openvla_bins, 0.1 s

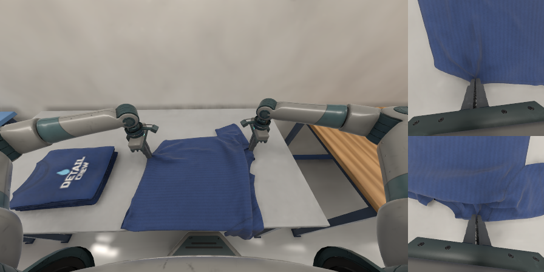R 258 65 745, 1 67 74, -2 -74 67, 4. L -282 97 696, 0 66 75, 11 74 -66, 3. Base. Head 0 48. Camera 1434, 0 -67 -75

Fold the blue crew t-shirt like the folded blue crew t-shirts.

130 128 128 128 128 128 7 126 127 128 128 128 128 7 128 128 128 128 128
